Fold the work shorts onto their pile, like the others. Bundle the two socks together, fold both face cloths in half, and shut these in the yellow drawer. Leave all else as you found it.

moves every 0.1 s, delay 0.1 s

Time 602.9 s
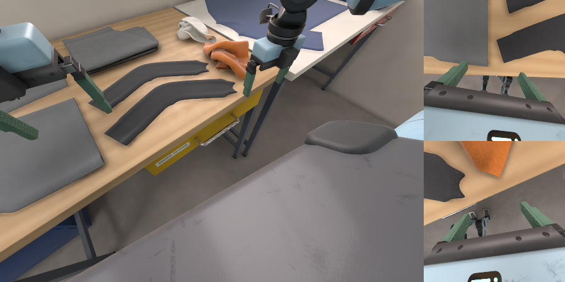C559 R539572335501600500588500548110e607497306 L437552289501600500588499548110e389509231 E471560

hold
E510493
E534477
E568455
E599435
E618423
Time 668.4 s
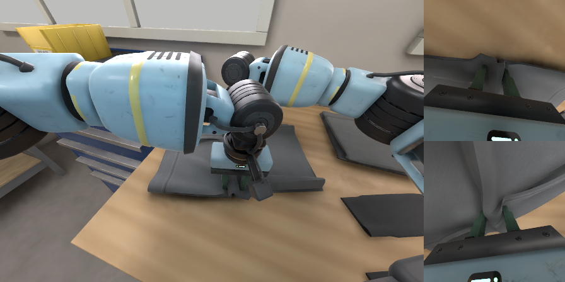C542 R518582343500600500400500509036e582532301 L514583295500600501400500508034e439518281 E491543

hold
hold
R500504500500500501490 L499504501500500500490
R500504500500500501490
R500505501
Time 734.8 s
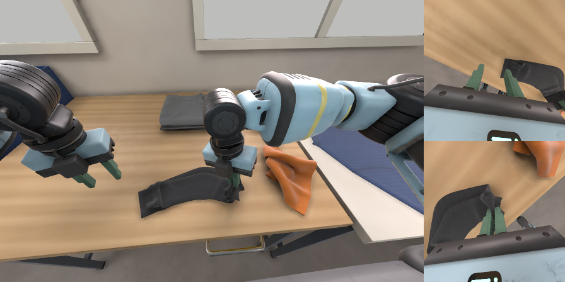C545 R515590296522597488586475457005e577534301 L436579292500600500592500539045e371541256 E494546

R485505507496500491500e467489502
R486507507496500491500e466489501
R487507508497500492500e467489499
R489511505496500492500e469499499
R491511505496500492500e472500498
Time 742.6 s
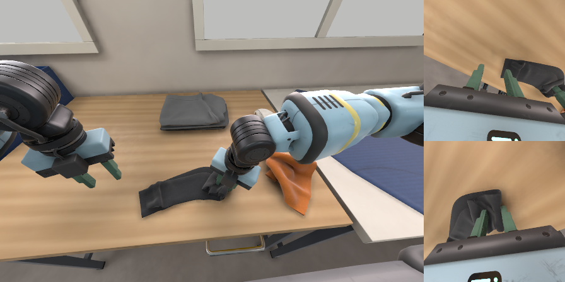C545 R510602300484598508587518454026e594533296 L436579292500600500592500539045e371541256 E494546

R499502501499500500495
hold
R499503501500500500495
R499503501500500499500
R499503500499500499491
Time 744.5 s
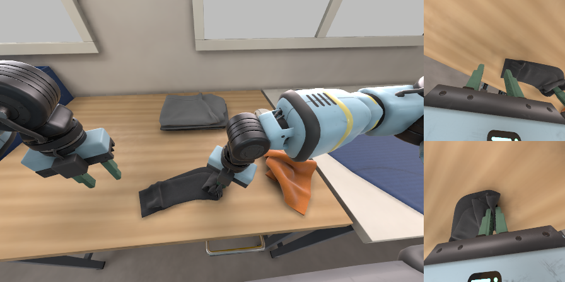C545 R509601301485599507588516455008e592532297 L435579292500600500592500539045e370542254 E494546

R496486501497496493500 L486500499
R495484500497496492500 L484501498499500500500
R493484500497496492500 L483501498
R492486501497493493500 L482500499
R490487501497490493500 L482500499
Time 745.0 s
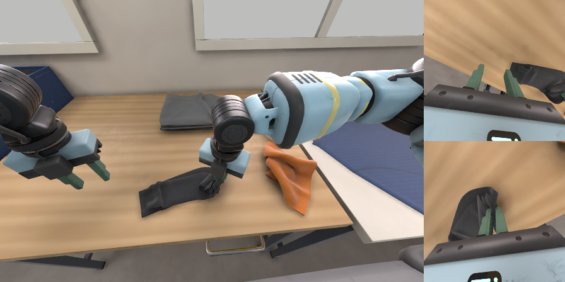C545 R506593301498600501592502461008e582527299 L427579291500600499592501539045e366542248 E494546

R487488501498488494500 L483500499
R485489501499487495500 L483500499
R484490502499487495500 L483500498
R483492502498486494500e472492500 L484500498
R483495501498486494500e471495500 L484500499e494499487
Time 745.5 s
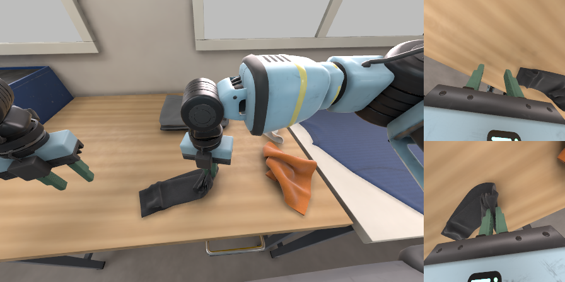C545 R499587302509600498598491483008e568523300 L418579290500600499592501539045e363543240 E494546

R483497501498486494500e472499500 L483500499e494497486
R483501500499486495500 L483501499
R483504498499487494500 L483502498
R483505497499487494500 L484502498
R483506497499487494500 L485502499
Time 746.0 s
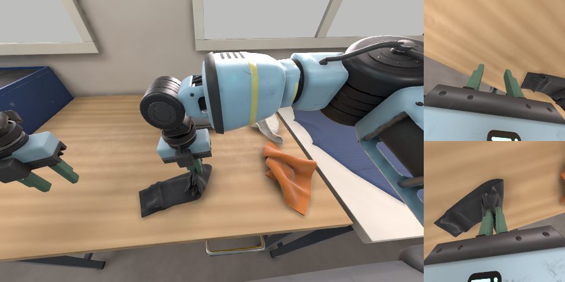C545 R489587302520598498598480509008e553524299 L409580289499600499592501539045e360542233 E494546

R485507497499487494500 L488502499
R486508496498487494500 L490502499
R487510496498489495500 L492502499
R488511497499491495500 L493502500
R490512497500492495500 L495502500
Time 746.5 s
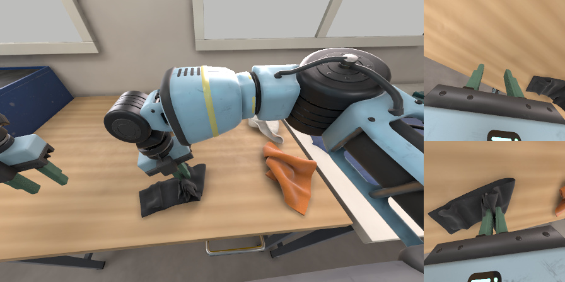C545 R481591300530595501591471531008e539528297 L403581289499600499592501539045e359543229 E494546

R491513497500493495500 L497502500
R493511498500494496500 L498502500
R496507499500496497500
R498504499500498499500
hold
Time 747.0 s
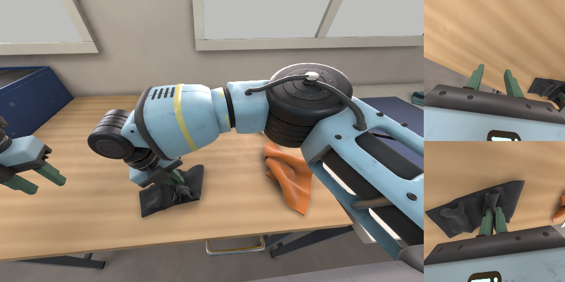C545 R477597299537593504585464540008e532531295 L401582289499600499592501539045e359543228 E494546

hold
hold
hold
L500501499
hold
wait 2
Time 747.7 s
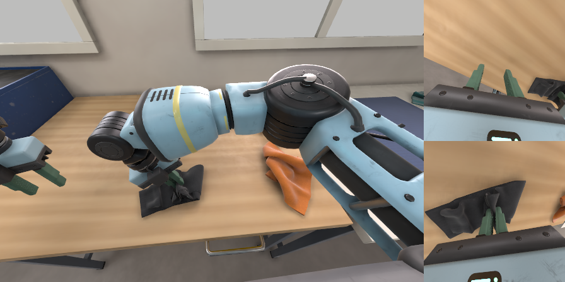C545 R477597299537593504585465540008e533531295 L402582289499600499592501539045e358543228 E494546

L500500500500500499500
hold
R501502500499499500500
R502503501499499501500
R503503501499499502500
R503503501
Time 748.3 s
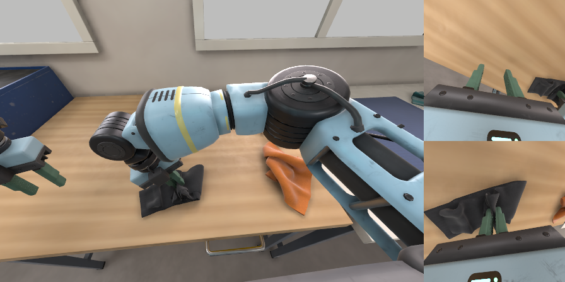C545 R478597299536593503585466541008e534532296 L402582289500600499592500539045e358543228 E494546

hold
hold
hold
R500500500500500502510
R500499500500500502514
R500499500500500502500
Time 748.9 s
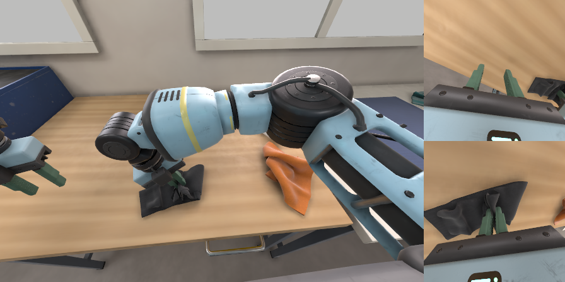C545 R478598299534594503585468541012e535532296 L402582289500600499592500539045e358543228 E494546

R500499500500500502511
R500498500500500502500
R500498500500500502500
hold
hold
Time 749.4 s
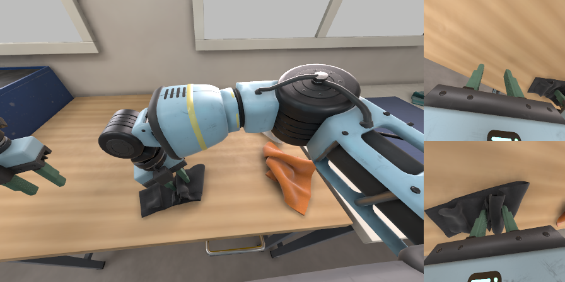C545 R478597299530595503587471541033e537531297 L402582289500600499592500539045e358543228 E494546

hold
R499493500499500501500
R498485499499500503500 L501500500
R498477500500500505500 L503499500
R498472500499500507503 L504499500501500500500
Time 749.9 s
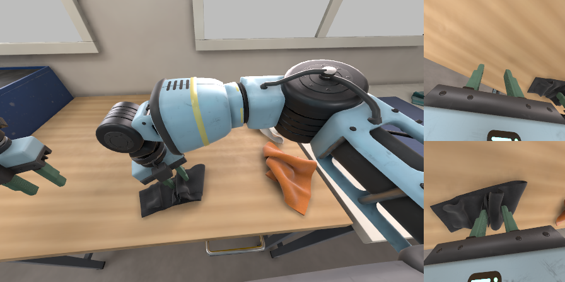C545 R478591299526597502588475541033e540529297 L402582289500600499592500539045e359543228 E494546

R498473500499501508500 L506499501501499500500
R500478500499501508504 L509500501
R507485502499503507500 L513500500
R516489504500504506504 L518500500500499501500
R525492506500505505500 L523500500
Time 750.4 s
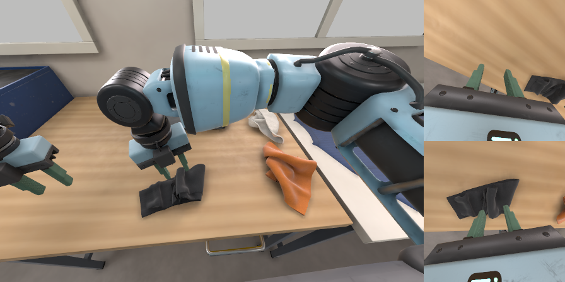C545 R481581300513599501592488538044e551525299 L408582289500600500591500541045e360543232 E494546

R532493508500505505503 L528500500500499500500
R537494510499505505500e546498502 L530500499e508499521
R540495510499505505504e549499499 L532500499500499500500e510497523
R538495509500505505500e546501497 L532500500
R536496509500505505503e544504495 L532500500500499500500
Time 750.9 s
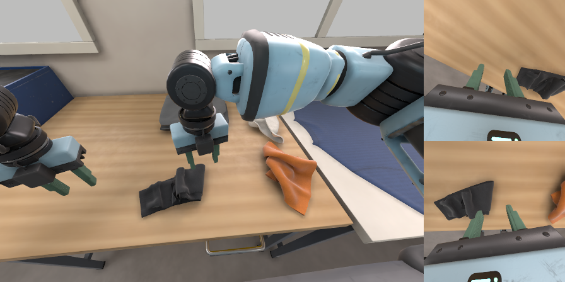C545 R500577304503600500596497529051e575524300 L424582289499600501591500542045e364543244 E494546

R534496508499506503500e539502493 L532501500
R532495508499507501503 L532502501
R531496507500507499500 L531503501
R531496507500507499500 L532504501
R529497506500506500500 L532504502
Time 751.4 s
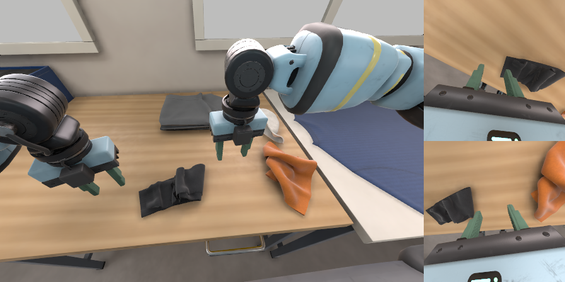C545 R518575308500600500599500517057e594525295 L442583289499600500590500543045e374543259 E494546

R526498505500506500504 L529504502e519498522
R520499504500505499500 L522503502
R514499503500503499500 L515502501
R507499502 L508501500
hold
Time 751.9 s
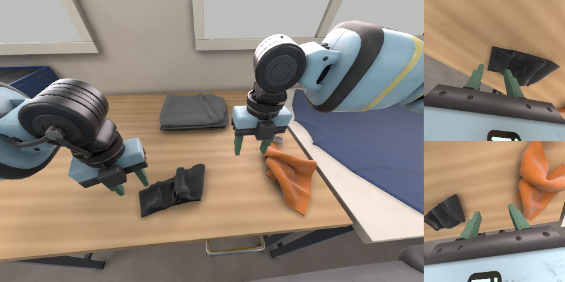C545 R527574310500600500600500510061e602526292 L453584290500600500590500543045e381543267 E494546

L500500500
hold
R501500500 L501500501
R505499500 L505500502500501501500
R510498501 L511500504500503501500
R517496502 L518500506500506502500
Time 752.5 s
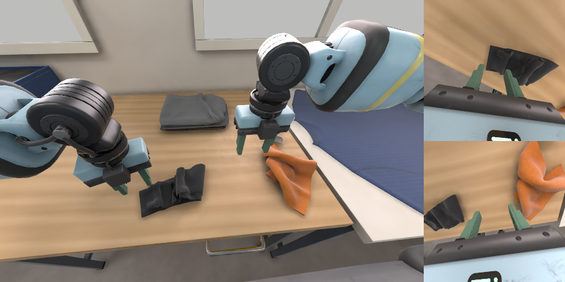C545 R530574311501600500600500510061e603526291 L455584291499600500591501541045e384543269 E494546

R521494502e518498489 L523500508499508503500e524491519
R524494502500501501500e520497487 L526500510499508503500e527489520
R525494502 L528500510500509503500e528488519
R525494502 L529500510500509503500e531484518
R524494502 L529500510500510503500e533487517
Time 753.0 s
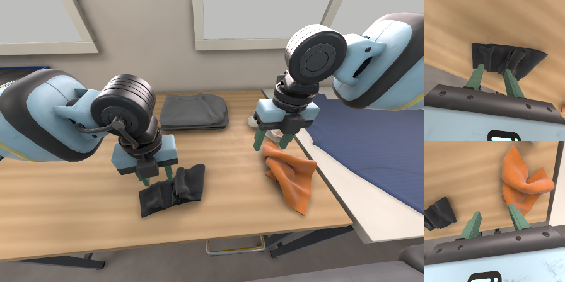C545 R542570312499600500600501509061e614526284 L470584296493600500596506526045e399537280 E494546

R523494502 L530501511499510503500e534493516
R523494503 L531503511499510503500
R522494503 L532507511500511503500
R520495502 L530512510499511503500
R517496502 L523515508499510502500
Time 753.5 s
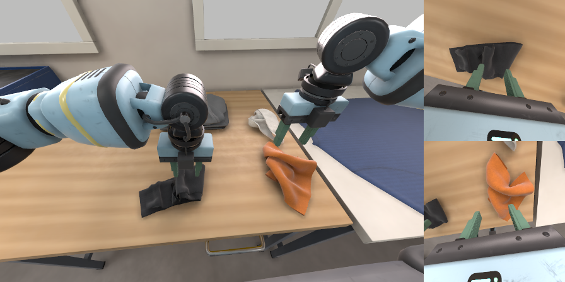C545 R554567313499600500600501509061e621527278 L486587302487599500599513506045e418536287 E494546

R514498501 L513518505500509502500
R510499501 L505522502500505502500
R508499501 L500524501500501502500
R505500501 L499522500500500502500
L499517500
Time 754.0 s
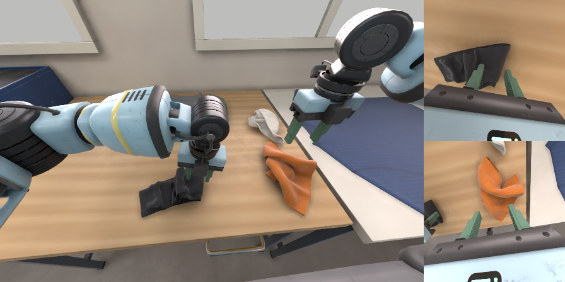C545 R560567313499600500600501509061e625528275 L490599303483599500599517498045e424542289 E494546

R501500500 L499509500
hold
L500500500
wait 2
L500501500
L500502500
L499503500
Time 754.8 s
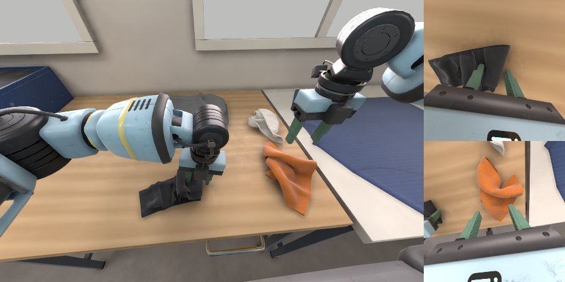C545 R560567313500600500600500509061e625528275 L490601303483599500599517498045e424544289 E494546

L499503500
L499504500
L500504500
L499504500
hold
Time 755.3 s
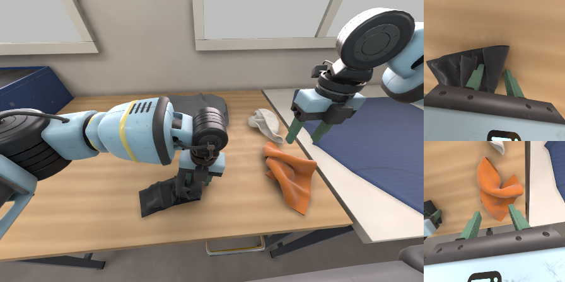C545 R560567313500600500600500509061e625528275 L489603303483599500599517498045e423544289 E494546

hold
L499503500
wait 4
L499503500500500501495
L498503500
L498503500500500500495
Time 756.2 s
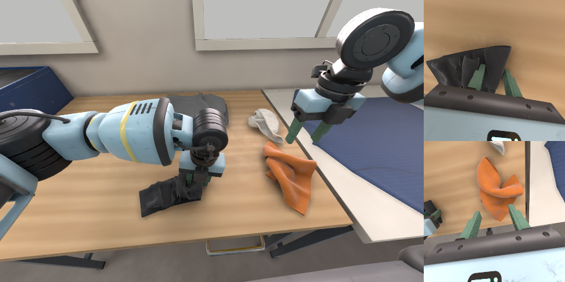C545 R560567313500600500600500509061e625528275 L489603303482598500598518498040e424544289 E494546

L497503500
L498503500500500500494
L498503500
L499503500500500499495
L498503500
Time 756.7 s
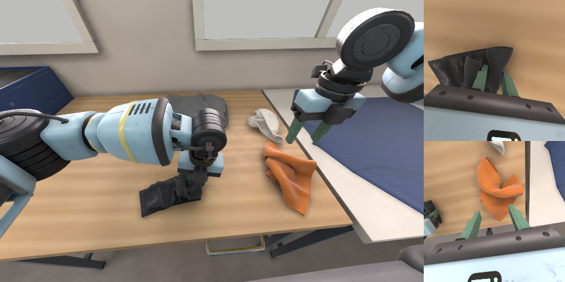C545 R560567313500600500600500509061e625528275 L488603303482598500598518498025e423544289 E494546

L498503500500501499496
L498503500
L498503500500500500495
hold
L498503500500500499492
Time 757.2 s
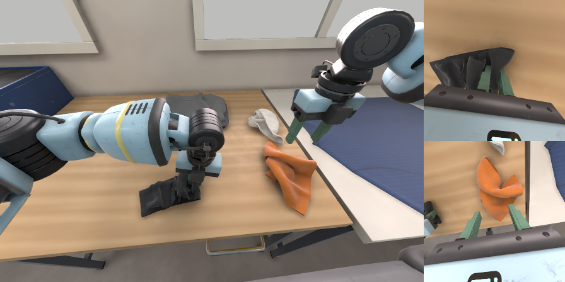C545 R560567313500600500600500509061e625528275 L487603303482598501598518497017e422544289 E494546

L498503500500500499492
L498504500499500500495
L497503500499500500495
hold
hold
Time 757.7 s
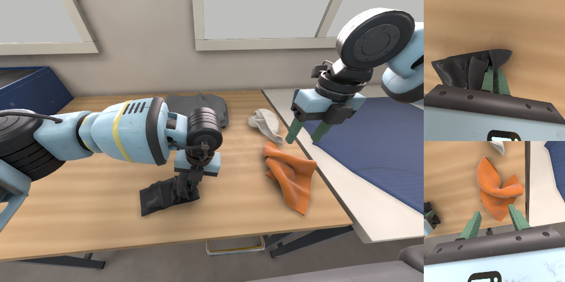C545 R560567313500600500600500509061e625528275 L486603303482598500598518497007e421544288 E494546

hold
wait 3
L499498500500499498500
L498495499500499496500
L497491499500499494500
L496486499500498493500
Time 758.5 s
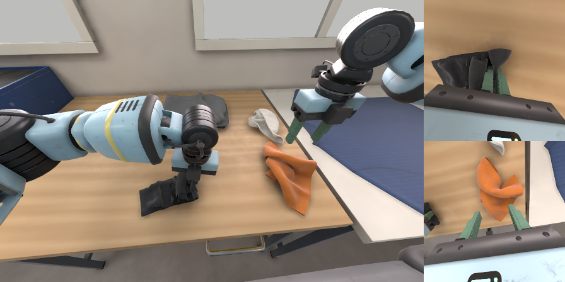C545 R560567313500600500600500509061e625528275 L485600303488599500599512499007e417544287 E494546

L495483499500497492500
L494484498500497491500
L492486498500496489500
L490488497500495488500
L488489497501494487500
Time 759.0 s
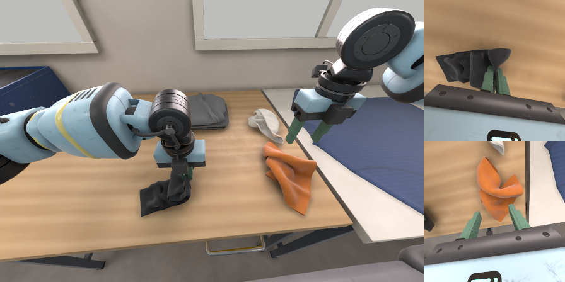C545 R560567313499600500600501509061e625528275 L481592302506600501600494506007e404543283 E494546

L486490496501494487500
L484491496501494487500
L484493495501494487500
L485496495502494487500
L485498495502493487500
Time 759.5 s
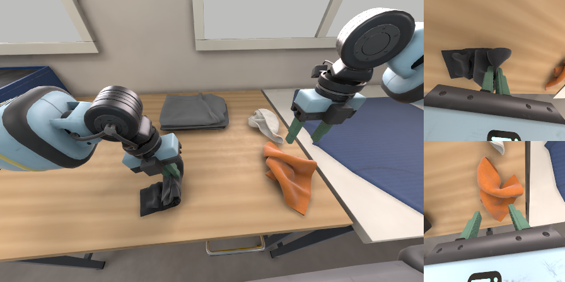C545 R560567313499600500600501509061e625528275 L473588300529596506594471516007e386548271 E494546

L484500495502493487500
L483502495503494488500
L483503495503494488500
L484504494503493487500
L486505494503494488500
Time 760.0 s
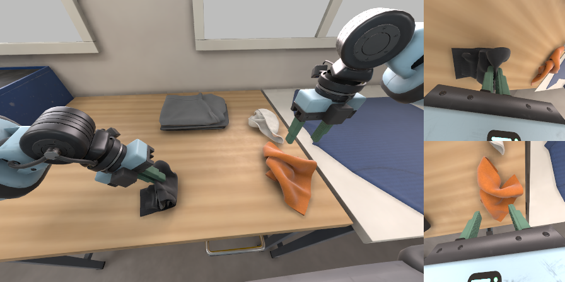C545 R560567313499600500600501509061e625528275 L465589297547587514584451524007e373552257 E494546

L488507495503494489500
L489509496503495489500
L489511495503495490500
L490513495503495491500
L492514496503496492500
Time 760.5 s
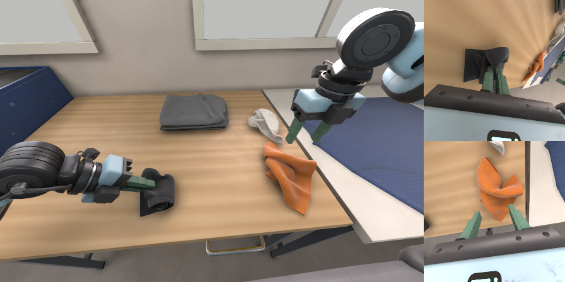C545 R560567313500600500600501509061e625528275 L458594294561575526569433529007e362556235 E494546

L495512498503497494500
L497508498502498496500
L498504499
L499502500500500499500
hold
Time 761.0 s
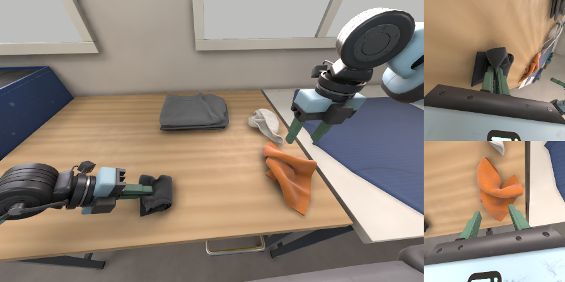C545 R560567313500600500600500509061e625528275 L456598293565570530563428529007e360557229 E494546

L500500500
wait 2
L499499499500500500506
L498499499
L498499500500500500509
L498499500
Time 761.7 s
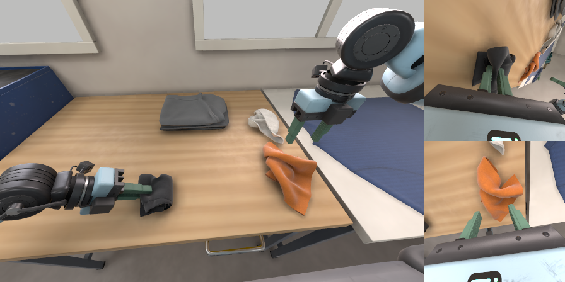C545 R560567313500600500600500509061e625528275 L455598293565570530563428529020e360556229 E494546

L498499499500500499506
L498499499
hold
L499500500
L499500500
hold
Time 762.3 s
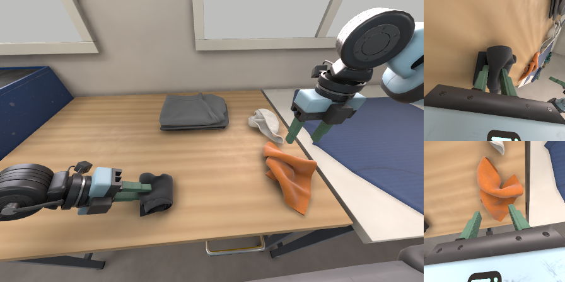C545 R560567313500600500600500509061e625528275 L455597292566569530563428529026e359556227 E494546

hold
L496498498500500501500
L491496495
L486494493499500502500
L482492493499500502503
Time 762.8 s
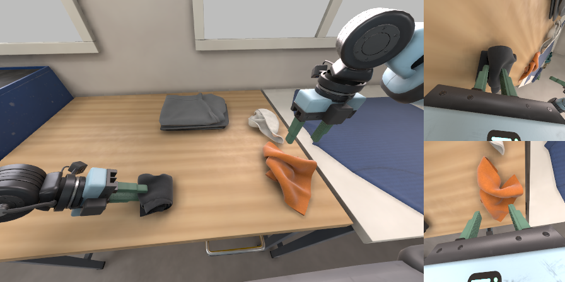C545 R560567313500600500600500509061e625528275 L451596291565571529564429529026e358553224 E494546

L481490495498500504500
L482490497497501507504
L483490499496502510500
L483490500495503513503
L484490500495503514500e504494517
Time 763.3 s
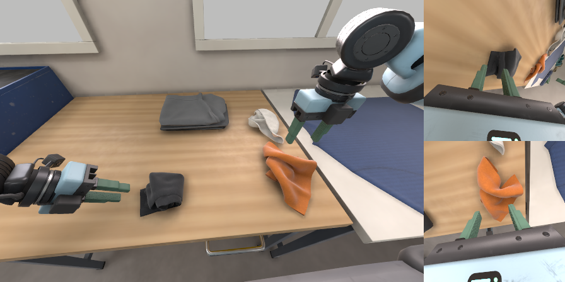C545 R560567313500600500600500509061e625528275 L441590289554581523575441531036e357550222 E494546

L484489500495503515503
R500500500 L485488501495503515500
L485488501495503515504
L486488501494503515500
L487487501494503514503
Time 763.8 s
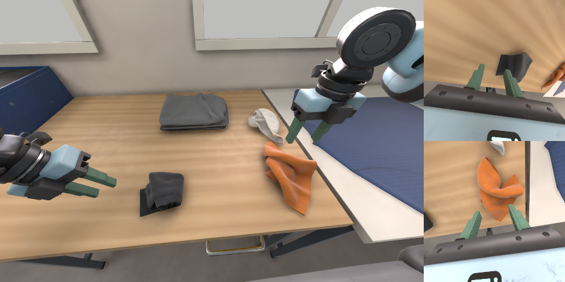C545 R560566313500600500600500509061e625528275 L433584289533593514588464531043e359547230 E494546

L489486502495503515500
L490486502495503515503
L491486502495503514500
L493487502496503512500
L495489502497502510500
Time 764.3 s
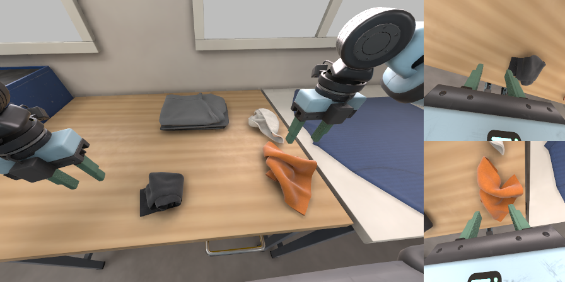C545 R560566313500600500600500509061e625528275 L427576290506600502596493528049e365543245 E494546

L497493501497501507500
L499496501
L500499500
hold
hold
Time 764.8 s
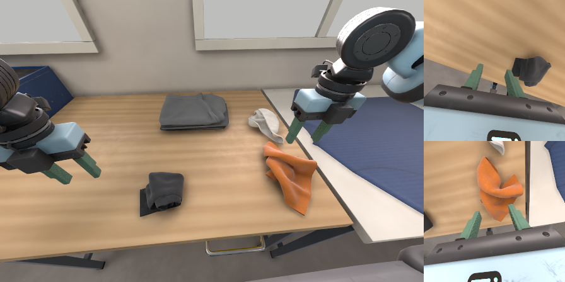C545 R560566313500600500600500509061e625528275 L427574291500600500596500527049e367542249 E494546

R500500498500503500500
R500500495500506500496
R500501492500510500500
R500501490500513500497
R501502488500515500500
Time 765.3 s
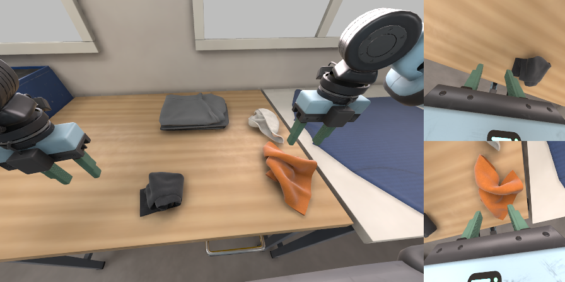C545 R560567310500600500600500495055e626528274 L427574291500600500596500527049e367542249 E494546

R501503488500516500497
R500505488500516500500
R500506488500516500500
R500506488500516500500
R501506488499516500495e505499494 L500500500500500501500
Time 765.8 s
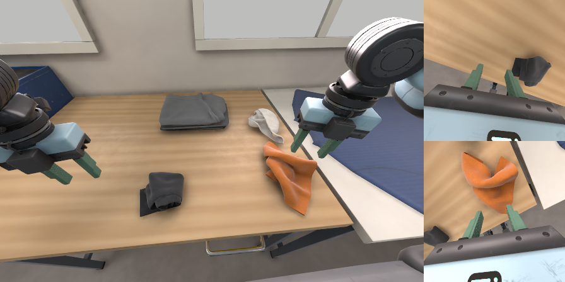C545 R560569303500600501594500465052e629529271 L427574291500600500596500527049e367542249 E494546

R501508488499516500500e506498493
R500508489500516501500
R500509489500517500500
R501510489500517500495
R501510490500516500500
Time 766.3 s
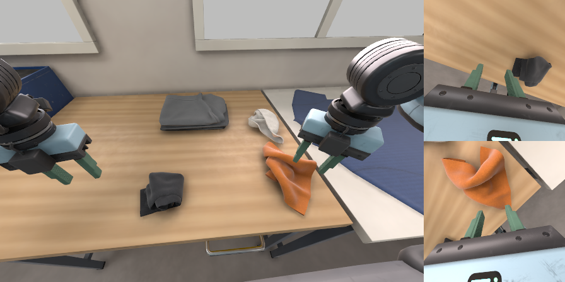C545 R561575297500600500578500438042e631529268 L427574291499600500596501527049e367542249 E494546

R501511490500516500500
R501512490500516500500
R501512490500517500495
R500512490500516500500
R500513490499516501500
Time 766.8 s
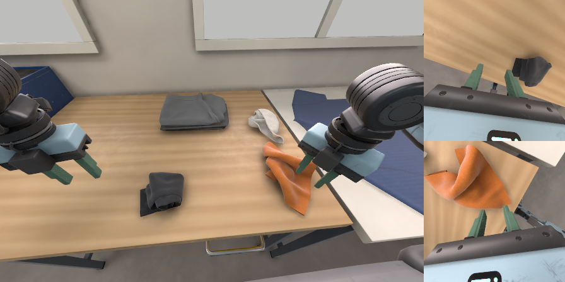C545 R561581292500600501555500417037e633532266 L427574291499600500596501527049e367542249 E494546

R501514491499516501500
R501516491500516500500
R501520491500516500500
R501523491500516500500e503505496
R501525492500516500500
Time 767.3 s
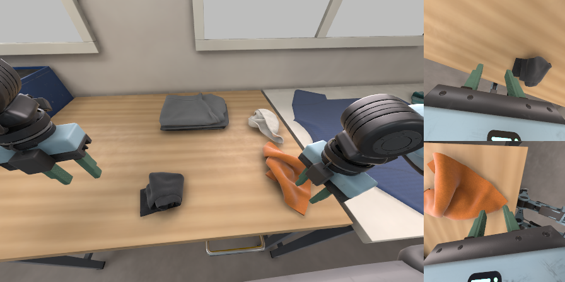C545 R561591287500600500527500404037e635535264 L427574291499600500596501527049e367542249 E494546

R500525494500514500500
R500521495500511500500
R501514496500507500500
R501507497500504500500
hold
